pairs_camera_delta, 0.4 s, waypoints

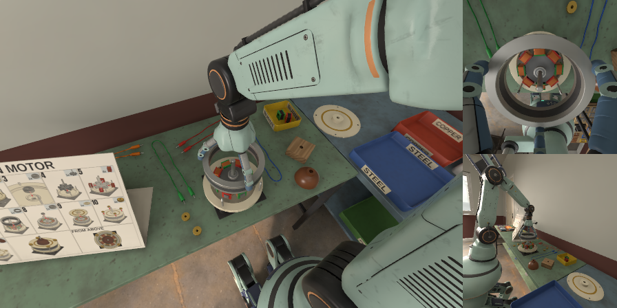R 7 16 535, 0 58 82, 100 8 -5, 142, tips 0 -89 142, 78 44 142, -77 44 142. Base. Head -25 55. Camera 623, 0 -57 -82

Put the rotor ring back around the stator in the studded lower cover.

position x=+0 y=+2 z=+3 rotation rx=-0.1 ry=-0.4 rz=+0.2 thumb thumb_x=+0 thumb_y=+51 thumb_z=+6 index index_x=-70 index_y=-40 index_z=-1 middle middle_x=+69 middle_y=-39 middle_z=-2 | base forward=+0 left=+0 turn_left=+0.0 | head pan=-0.2 tilt=-0.1
